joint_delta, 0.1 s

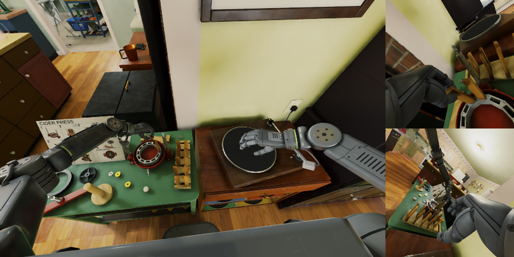R joints -35 73 20 126 120 -46 -64, 360 -239 342, 14 37 -92, 34 86 39, 49, tips 12 8 104, 17 69 105, 3 70 105, -11 70 102, -23 72 92. L joints 55 40 -79 63 121 -38 -67, 580 176 169, 4 -21 -98, -50 84 -20, 5, tips 12 -29 104, 20 -47 105, 5 -47 106, -8 -36 47, -19 -35 43. Torso joints 864. Base. Head -6 52. Camera 128 -8 787, 62 -6 -78, -10 -99 0

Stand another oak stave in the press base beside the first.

R500500501500500500500499t500500500i500500500r500500500l500500500 L577486385548374548670495t501489496i499506498m500505497r500500500l500500500 B500500500
